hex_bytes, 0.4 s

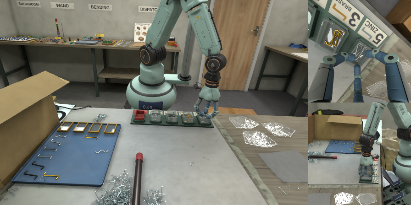R 266 441 761, 0 100 0, 100 1 7, 31, tips 0 -20 140, 26 8 144, -22 5 142. Base. Camera 488, 2 45 89, 100 -4 0

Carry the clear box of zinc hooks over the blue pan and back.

80080080080080080000080065A7499668F772C6788EB719800800800
